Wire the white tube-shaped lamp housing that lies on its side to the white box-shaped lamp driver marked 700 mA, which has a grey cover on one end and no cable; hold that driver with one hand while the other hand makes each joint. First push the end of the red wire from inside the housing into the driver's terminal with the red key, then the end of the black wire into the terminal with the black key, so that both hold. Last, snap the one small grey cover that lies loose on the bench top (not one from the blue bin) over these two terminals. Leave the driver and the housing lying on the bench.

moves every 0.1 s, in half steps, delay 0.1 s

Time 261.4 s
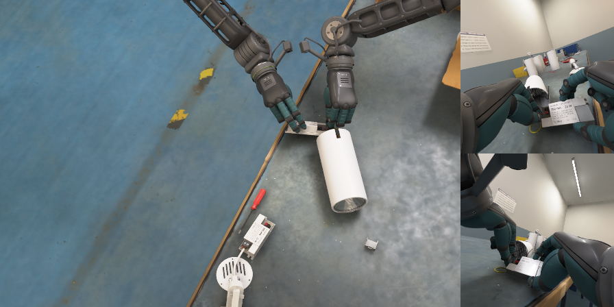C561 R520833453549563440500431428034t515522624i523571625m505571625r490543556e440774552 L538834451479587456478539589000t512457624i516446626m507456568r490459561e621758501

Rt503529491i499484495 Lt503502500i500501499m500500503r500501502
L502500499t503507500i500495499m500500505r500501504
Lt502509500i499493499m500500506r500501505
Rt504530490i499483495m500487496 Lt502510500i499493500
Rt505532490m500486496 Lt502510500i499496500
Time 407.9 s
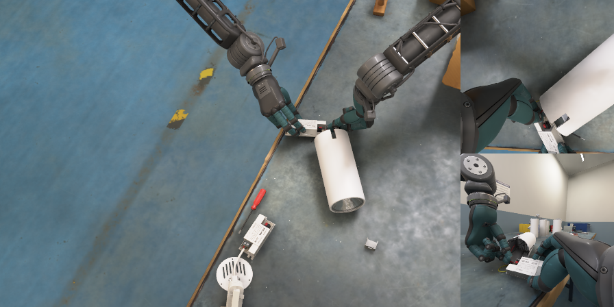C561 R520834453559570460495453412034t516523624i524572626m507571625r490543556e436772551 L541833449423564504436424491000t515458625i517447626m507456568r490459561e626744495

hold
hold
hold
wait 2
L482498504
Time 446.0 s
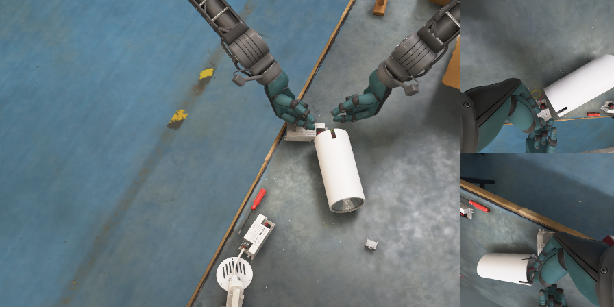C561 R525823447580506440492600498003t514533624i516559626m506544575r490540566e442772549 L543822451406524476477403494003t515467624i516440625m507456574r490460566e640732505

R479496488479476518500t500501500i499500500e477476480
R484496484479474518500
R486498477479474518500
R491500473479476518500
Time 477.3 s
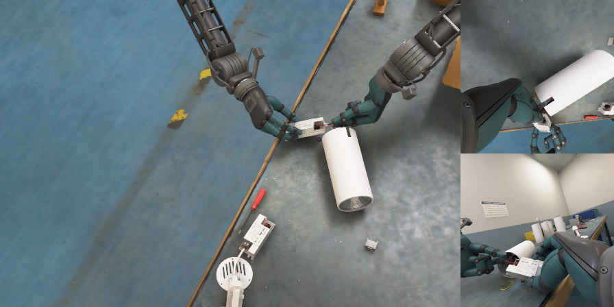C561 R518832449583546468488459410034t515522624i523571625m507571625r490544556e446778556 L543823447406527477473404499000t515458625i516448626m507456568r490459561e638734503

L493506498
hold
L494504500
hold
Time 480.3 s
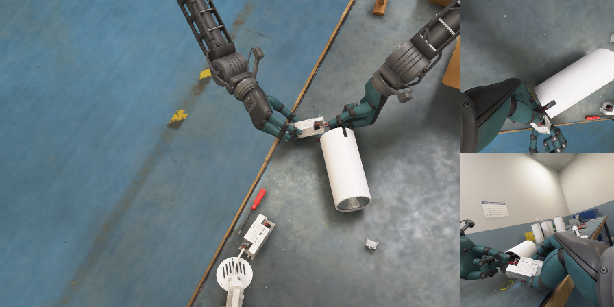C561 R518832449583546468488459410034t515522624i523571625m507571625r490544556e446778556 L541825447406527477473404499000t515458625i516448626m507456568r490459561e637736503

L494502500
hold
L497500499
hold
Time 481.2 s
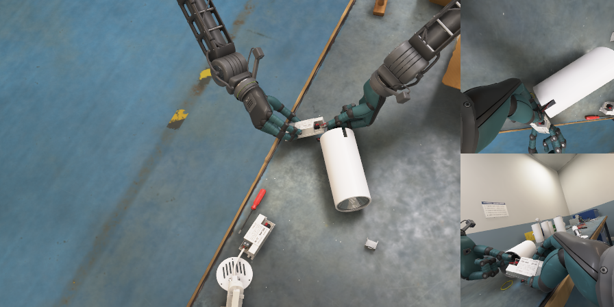C561 R518832449583546468488459410034t515522624i523571625m507571625r490544556e446778556 L540825447406527477473404499000t515458625i516448626m507456568r490459561e636737503

L505496503
L506496500
hold
hold
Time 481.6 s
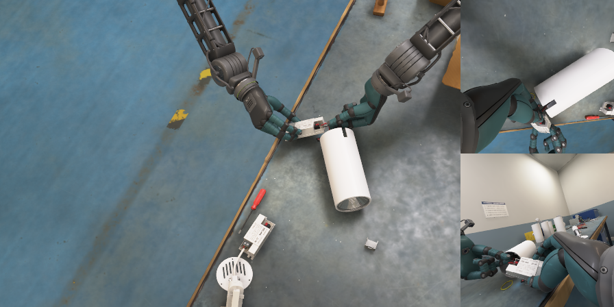C561 R518832450583546468488459410034t515522624i523571625m507571625r490544556e446778556 L541825447406527477473404499000t515458625i516448626m507456568r490459561e637736503

hold
hold
Rt505537486m498481493
hold
hold
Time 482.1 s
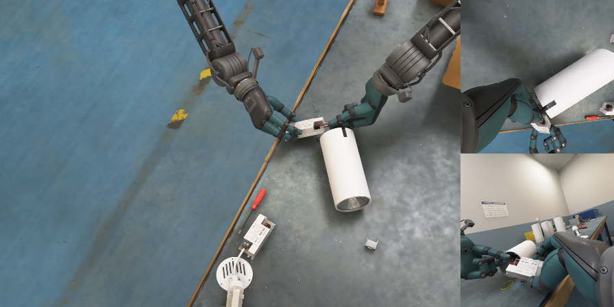C561 R518832449583546468488459410034t515522624i523571625m506571625r490544556e446778556 L541825447406527477473404499000t515458625i516448626m507456568r490459561e637736503

hold
hold
Rt504538485i499479494 L499498503
hold
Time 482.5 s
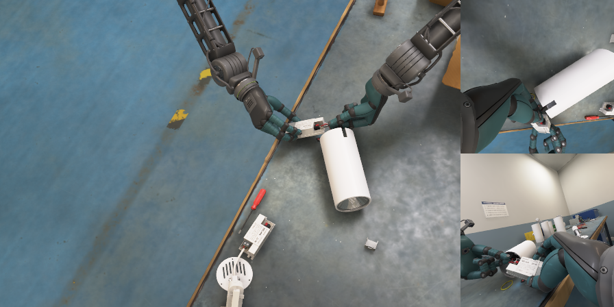C561 R518832449583546468488459410034t516522624i523571625m505570625r490544556e446778556 L541825447406527477473404499000t515458625i516448626m507456568r490459561e637736503

L499498503
hold
Rt503537486i498480494
hold
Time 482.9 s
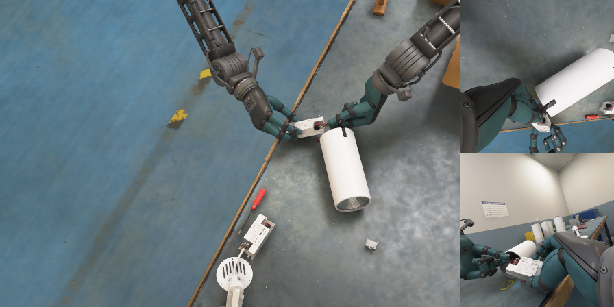C561 R518832449583546468488459410034t516522624i524571625m505570625r490544556e446778556 L541824447406527477473404499000t515458625i516448626m507456568r490459561e637736503

hold
L499500498
hold
Rt503536487i498481494m500482493 L497498499
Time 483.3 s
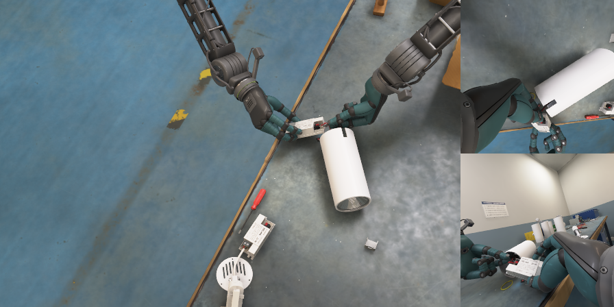C561 R518832449583546468488459410034t516522624i524571625m505570625r490544556e446778556 L541824447406527477473404499000t515458625i516448626m507456568r490459561e637736503

hold
hold
hold
hold
L497502499
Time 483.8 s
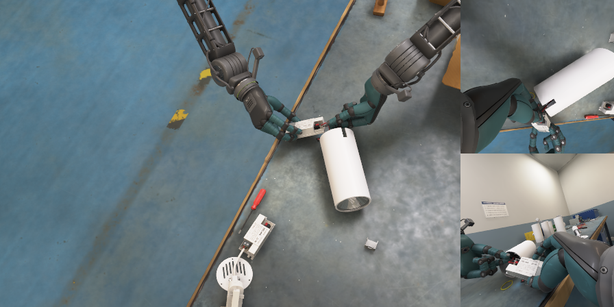C561 R518832449583546468488459410034t516522624i524570625m505570625r490544556e446778556 L541824447406527477473404499000t515458625i516448626m507456568r490459561e637736503

hold
L496502499
L494502500
L494502500
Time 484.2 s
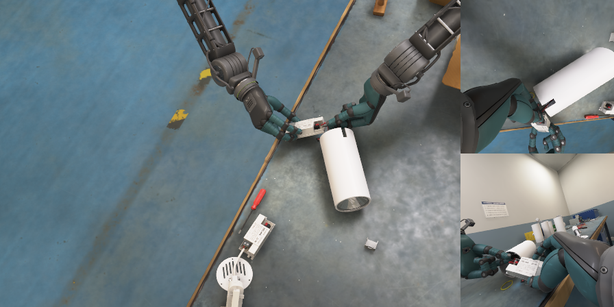C561 R518832449583546468488459410034t516522624i524570625m505570625r490544556e446778556 L540825447406527477473404499000t515458625i516448626m507456568r490459561e637736503

L494502500
Rt502536487i497481494
hold
hold
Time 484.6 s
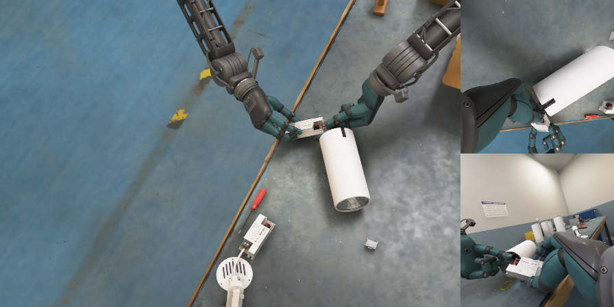C561 R518832449583546468488459410034t515522624i523570625m505570625r490544556e446778556 L539825447406527477473404499000t515458625i516448626m507456568r490459561e636737503

Rt503537486i498480494m501482493
hold
hold
hold
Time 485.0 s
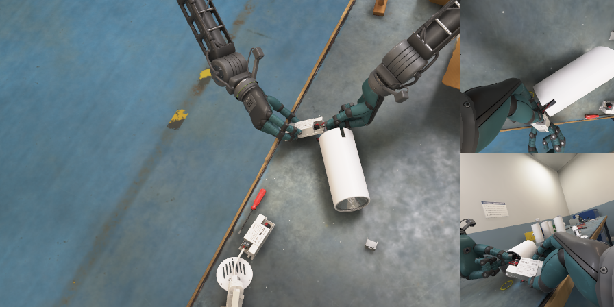C561 R518832449583546468488459410034t514522624i524570625m507571625r490544556e446778556 L539825447406527477473404499000t515458625i516448626m507456568r490459561e636737503

hold
hold
hold
Rt506537487 L498502501
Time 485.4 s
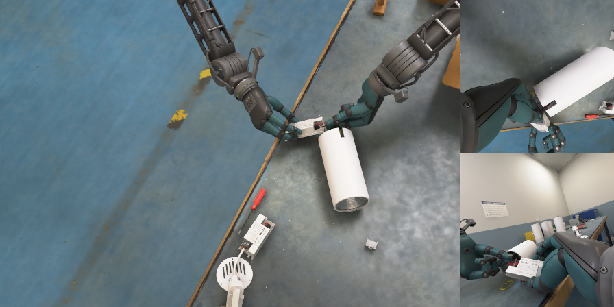C561 R518832449583546468488459410034t513522624i524570625m507571625r490544556e446778556 L539825447406527477473404499000t515458625i516448626m507456568r490459561e636737503

L499504503
hold
hold
hold
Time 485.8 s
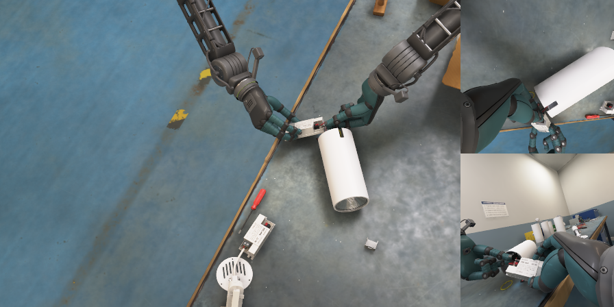C561 R518832450583546468488459410034t514521624i524570625m507571625r490544556e446778556 L539825447406527477473404499000t515458625i517448626m507456568r490459561e636737503

hold
hold
L503500501
L505500503
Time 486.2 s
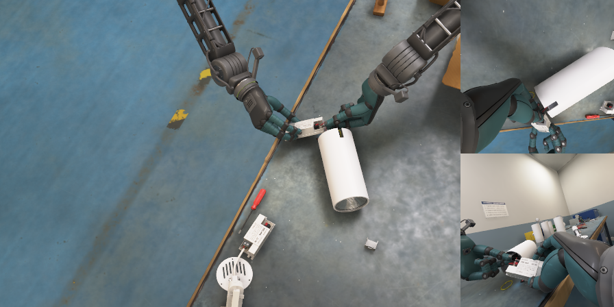C561 R518832449583546468488459410034t514521624i524570625m507571625r490544556e446778556 L539825447406527477473404499000t515458625i516448626m507456568r490459561e636737503

Rt506536487i498482494
hold
hold
Rt505537487
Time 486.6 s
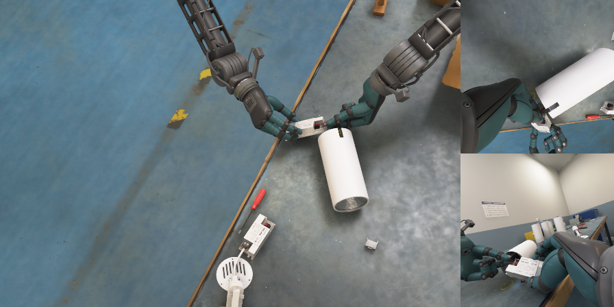C561 R518832449583546468488459410034t515521624i524570625m507570625r490544556e446778556 L540825447406527477473404499000t515458625i516448626m507456568r490459561e637737503

Rt505538486i497481495
hold
hold
hold
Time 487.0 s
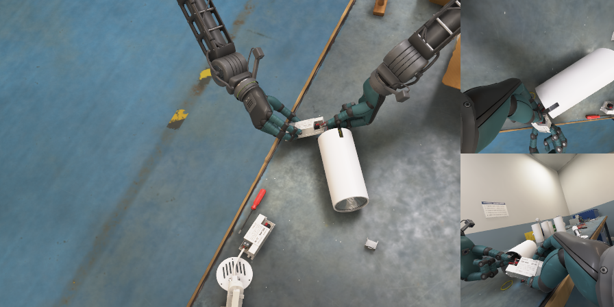C561 R518832449583546468488459410034t515522624i523570625m507570625r490544556e446778556 L540825447406527477473404499000t515458625i516448626m507456568r490459561e637737503

hold
Rt505536487 L502498499
L504498501
L506496498
L506498498
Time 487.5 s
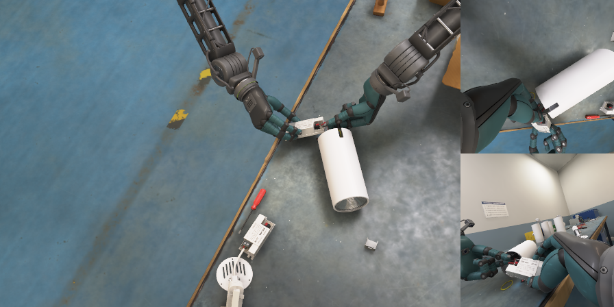C561 R518832449583546468488459410034t516521624i523570626m507570625r490544556e446778556 L540825447406527477473404499000t515458625i516448626m507456568r490459561e637736503

L503498497
L503498497
hold
Rt503535487i499482494m499483493 L499500498
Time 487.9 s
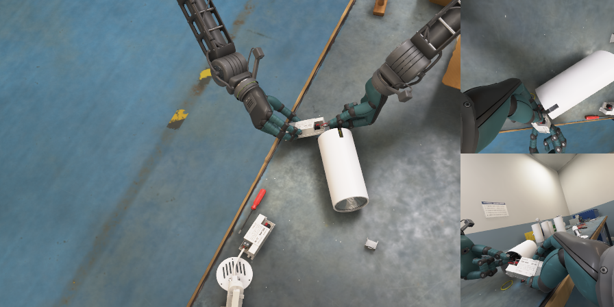C561 R518832449583546468488459410034t516521624i523570626m507570625r490544556e446778556 L541825447406527477473404499000t515458625i516448626m507456568r490459561e637736503

hold
hold
Rt504536487
Rt504538486i497482494m499482493
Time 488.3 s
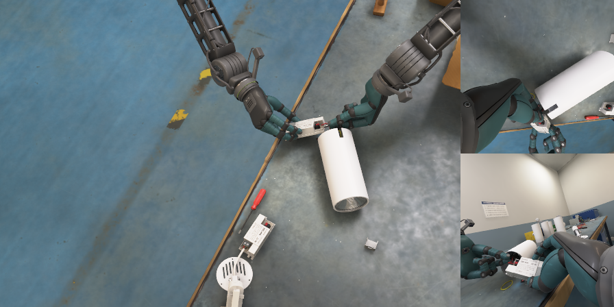C561 R518832449583546468488459410034t516521624i525570625m507570625r490544556e446778556 L541825447406527477473404499000t515458625i516448626m507456568r490459561e637736503

hold
hold
L498500501
L496500499
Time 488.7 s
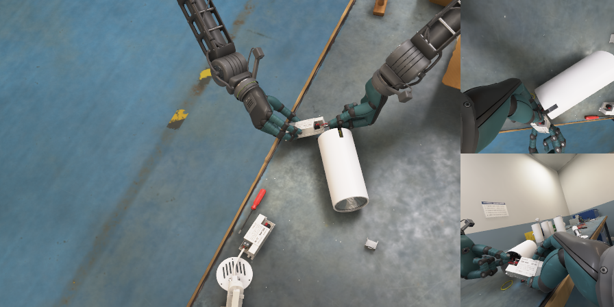C561 R518832449583546468488459410034t516521624i524570625m507570625r490544556e446778556 L541825447406527477473404499000t515458625i516448626m507456568r490459561e637736503

Rt505539485i498480494
hold
hold
hold
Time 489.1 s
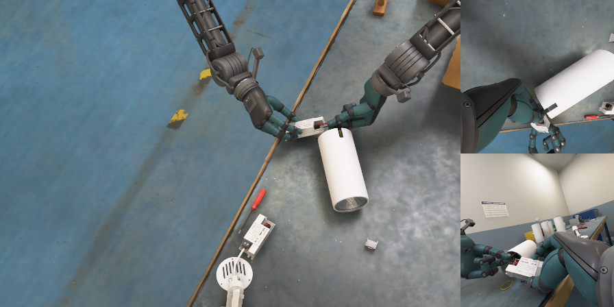C561 R518832449583546468488459410034t516521624i525570625m507570625r490544556e446778556 L541825447406527477473404499000t515458625i516448626m507456568r490459561e637736503

hold
Rt504538486i497481494 L498502501
hold
L496502501
L496502499
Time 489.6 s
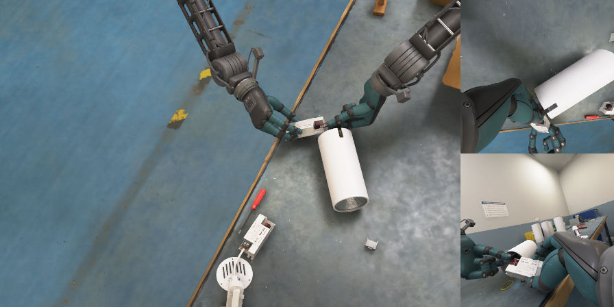C561 R518832449583546468488459410034t516521624i525570625m507570625r490544556e446778556 L540825447406527477473404499000t515458625i516448626m507456568r490459561e637737503

hold
hold
hold
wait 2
L498500501
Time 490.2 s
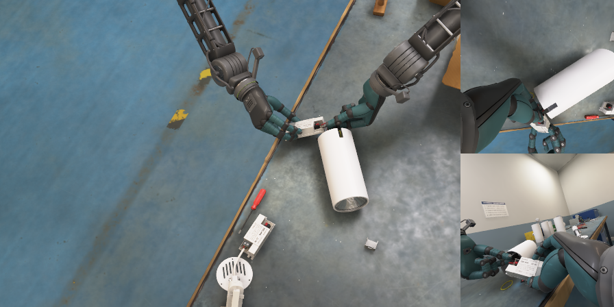C561 R518832449583546468488459410034t516521624i524570625m507570625r490544556e446778556 L540825446406527477473404499000t515458625i516448626m507456568r490459561e636737503

L496502501
hold
L494502502
hold
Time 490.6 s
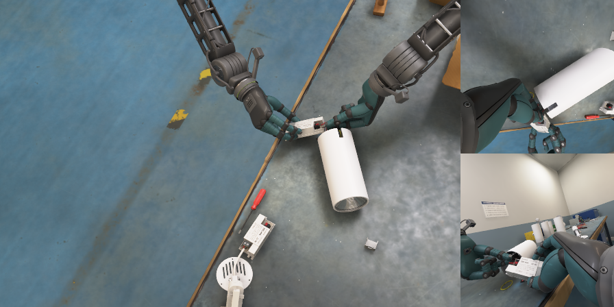C561 R518832449583546468488459410034t515521624i524570625m507570625r490544556e446778556 L539825447406527477473404499000t515458625i516448626m507456568r490459561e636738503

hold
hold
hold
hold
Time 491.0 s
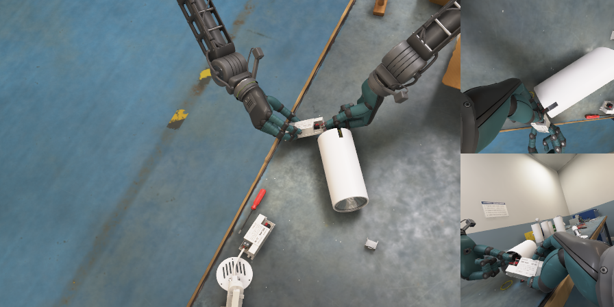C561 R518832449583546468488459410034t515521624i524570625m507570625r490544556e446778556 L539825447406527477473404499000t515457625i517448626m507456568r490459561e636738503

Rt506538486 L498502501
L496502501
hold
L496502501
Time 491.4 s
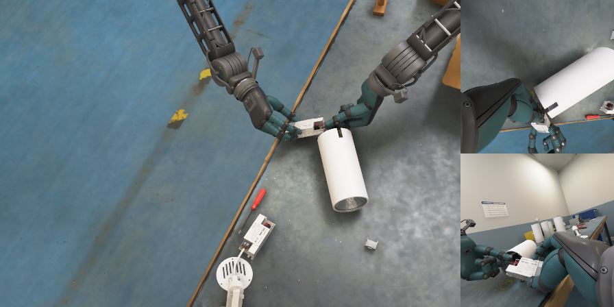C561 R518832449583546468488459410034t516521624i524570625m507570625r490544556e446778556 L539826447406527477473404499000t515457625i517449625m507456568r490459561e636738503

hold
hold
hold
L502500499
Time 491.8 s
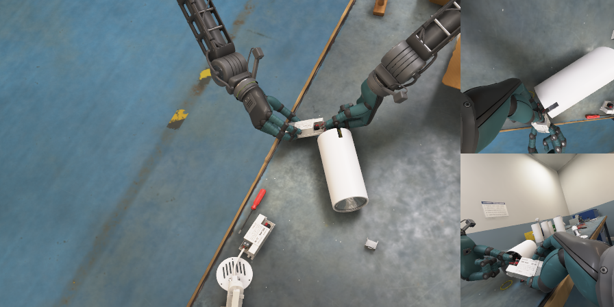C561 R518832449583546468488459410034t516521624i524570625m507570625r490544556e446778556 L539826447406527477473404499000t515457625i517449625m507456568r490459561e636738503

L504498499
L508496499
L508496499
L508498499
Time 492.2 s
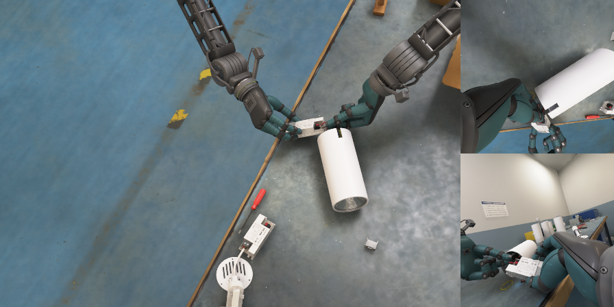C561 R518832449583546468488459410034t517521624i524570625m507570625r490544556e446778556 L540825447406527477473404499000t515458625i517448626m507456568r490459561e637737503

R500500500 L506498500
hold
hold
hold
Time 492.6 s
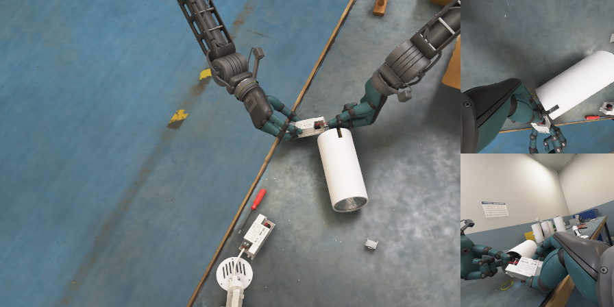C561 R518832449583546468488459410034t517521624i524570625m507570625r490544556e446778556 L541825447406527477473404499000t515458625i517448626m507456568r490459561e637736503

Rt503539485
hold
hold
hold
hold
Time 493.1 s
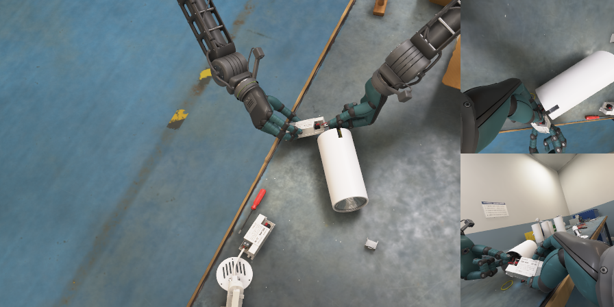C561 R518832449583546468488459410034t516521624i524570625m507570625r490544556e446778556 L541825447406527477473404499000t515458625i517448626m507456568r490459561e637736503

L504498499
L508496497
L510494499
L510496499
hold
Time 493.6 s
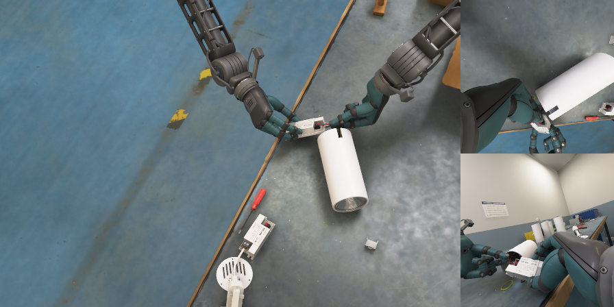C561 R518832449583546468488459410034t516521624i524570625m507570625r490544556e446778556 L542824447406527477473404499000t515458625i517448626m507456568r490459561e638735503

hold
hold
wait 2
L499498503498496501500
L497498505497492503500
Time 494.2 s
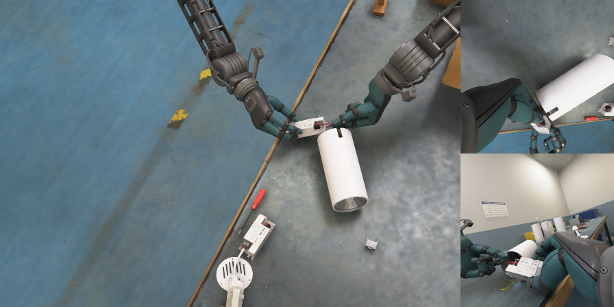C561 R518832449583546468488459410034t516521624i524570625m507570625r490544556e446778556 L543824446407527477473404499000t515458625i517448626m507456568r490459561e638735504

L496500508496490506500
L496502506496490506500
L497500505
hold
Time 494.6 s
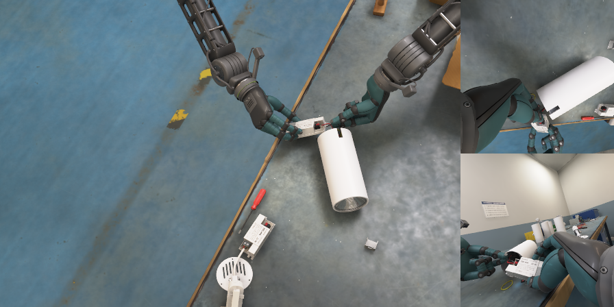C561 R518832449583546468488459410034t516521624i524570625m507570625r490544556e446778556 L542824447407523471475403500000t515458625i517448626m507456568r490459561e638735504

hold
L500500500
hold
hold
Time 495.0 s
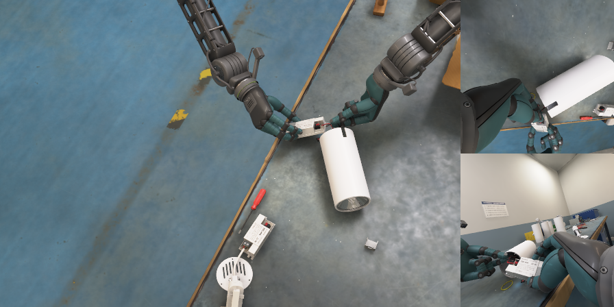C561 R518832449583546468488459410034t516521624i524570625m507570625r490544556e446778556 L542823447407523470476403500000t515458625i517448626m507456568r490459561e639735505

hold
hold
L496502501
L494502500
L492504501
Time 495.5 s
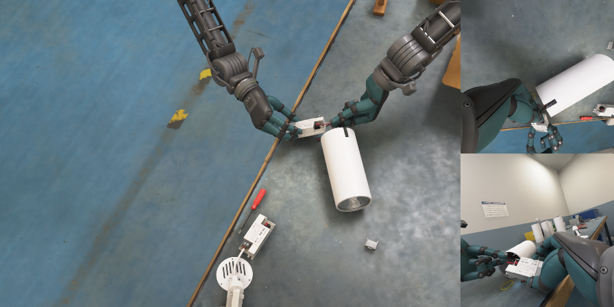C561 R518832449583546468488459410034t516521624i524570625m507570625r490544556e446778556 L542824448407523470476403501000t515458625i517448626m507456568r490459561e638735505

L494504500
hold
L498500501
hold
